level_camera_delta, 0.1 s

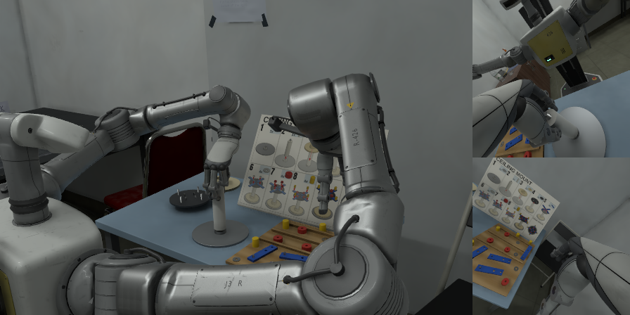R 183 374 861, 0 100 0, 68 0 73, 104, tips 9 -10 133, 25 112 135, 7 113 135, -11 113 131. L -73 485 1180, 0 100 0, 36 0 93, 30, tips 14 -25 134, 27 -71 136, 7 -71 136, -11 -46 60. Base. Camera 611, -1 31 95, 100 5 0

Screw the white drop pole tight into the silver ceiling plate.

R500500500500500500500 L499501501500456500509t499505500i500493500m500494500r500501503 B500500500
